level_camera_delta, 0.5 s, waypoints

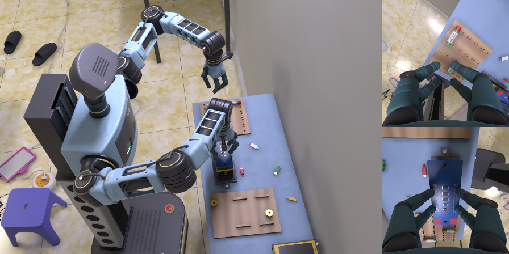R -3 1300 877, 0 100 0, -100 0 -9, 38, tips 19 -27 131, 19 27 131, -19 27 131, -19 -27 130. L -18 1260 1146, 0 100 -1, 62 -1 -79, 17, tips 19 17 131, 19 -17 131, -19 -17 130, -19 17 131. Base. Camera 1411, -7 80 60, 100 9 0

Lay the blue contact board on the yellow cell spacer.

R500506499500499501485t500514496i500480494m500480494r500517495 L500500500500500500499t500500500i500499500m500500500r500499500 B500500500
